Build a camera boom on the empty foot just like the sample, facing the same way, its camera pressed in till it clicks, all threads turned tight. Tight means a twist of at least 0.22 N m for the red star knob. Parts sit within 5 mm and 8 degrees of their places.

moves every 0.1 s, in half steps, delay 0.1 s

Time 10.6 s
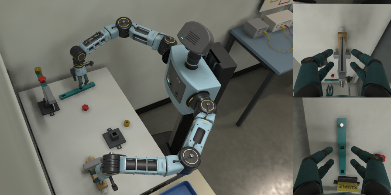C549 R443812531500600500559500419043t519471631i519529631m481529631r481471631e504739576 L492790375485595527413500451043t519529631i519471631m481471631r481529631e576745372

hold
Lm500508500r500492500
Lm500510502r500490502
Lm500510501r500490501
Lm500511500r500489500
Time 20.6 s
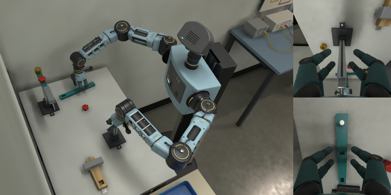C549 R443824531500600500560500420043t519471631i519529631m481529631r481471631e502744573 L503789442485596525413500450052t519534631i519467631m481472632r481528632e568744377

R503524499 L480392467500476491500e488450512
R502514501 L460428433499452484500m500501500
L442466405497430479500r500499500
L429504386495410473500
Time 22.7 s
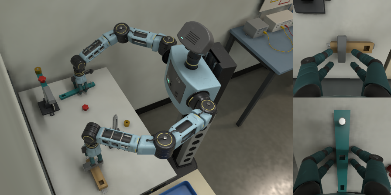C549 R443829531500600500560500420043t519471631i519529631m481529631r481470631e502746572 L478805401500600500550500413044t519530631i519470631m481470631r481530631e553744389

Rt500506500i500494500m500494500r500511501
Rt500501500i500498500m500495500r500505500
Rt500507498i500490497m500490497r500507498
Rt500517494i500476490m500476490r500521491
Rt500524489i500465482m500465482r500532483
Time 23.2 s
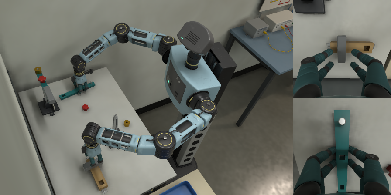C549 R443829531500600500560500420023t519481631i519520631m481520631r481480631e502746572 L478805401500600500550500413044t519530631i519470631m481470631r481530631e553744389

Rt500522490i500467483m500467483r500531484
R502484501500498500500t500520491i500469484m500469484r500529485
R503458499500494500500r500528486e501476503
R506420492500482500500
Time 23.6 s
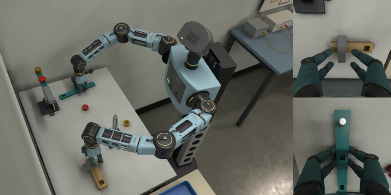C549 R443828531500600500560500420022t519482631i519520631m481519631r481481631e502746572 L478805401500600500550500413044t519530631i519470631m481470631r481530631e554744389

R512384483500466500500t500520491i500468484r500529485
R521360468500450500500
R531352451500438500500
R541356431500430500500e501444487
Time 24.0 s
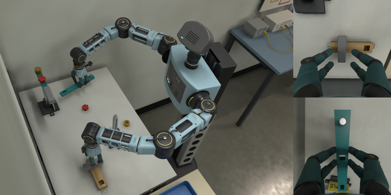C549 R445810528500600500575500434022t519482631i519520631m481519631r481481631e503739575 L478805401500600500550500413044t519530631i519470631m481470631r481530631e554744389

R550366415500424500500i500468483m500468483
R558376401500420500500
R565388391500418500500
R570400380500416500500e487458437
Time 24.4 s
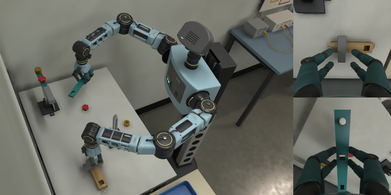C549 R452789514500600500596500470022t519482631i519519631m481519631r481481631e504731573 L478805401500600500550500413044t519530631i519470631m481470631r481530631e553744389

R573412375500416500500t500521491i500467483m500467483r500530484e486462425
R577424370500420500500e487466417
R579432367500424500500e490470407
R579442367500432500500e493474400
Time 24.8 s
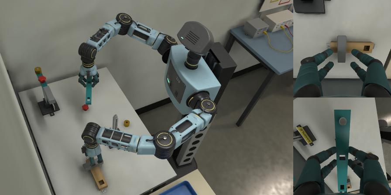C549 R465774491499600500598501522022t519482631i519519631m481519631r481481631e501723559 L478805401500600500550500413044t519530631i519470631m481470631r481530631e554744389

R579450367498442499500e498476394
R581456366498456499500e505480388
R582462364498474499500e513482381
R583468362e522486376
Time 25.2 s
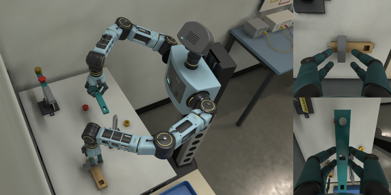C549 R478766469500600500588500548022t519482631i519519631m481519631r481481631e502719541 L478805401500600500550500413044t519530631i519470631m481470631r481530631e554744389

R583476362e531490369
R579484367e540496373
R573492379e545504382
R560500402e542510403
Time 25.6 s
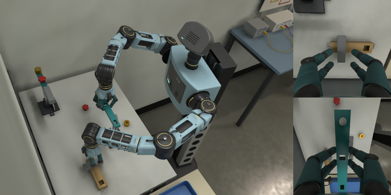C549 R490763446500600501587500550022t519482631i519519631m481519631r481481631e508718520 L478805401500600500550500413044t519530631i519470631m481470631r481530631e554744389

R547508427e536512426
R530510454
R515508476
hold
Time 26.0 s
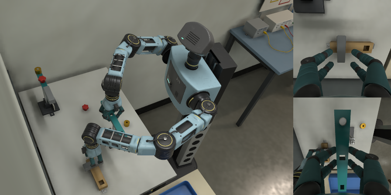C549 R496765436500600500587500549022t519482631i519519631m481519631r481481631e513719511 L478805401500600500550500413044t519530631i519470631m481470631r481530631e553744389

hold
hold
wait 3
R501496507
hold
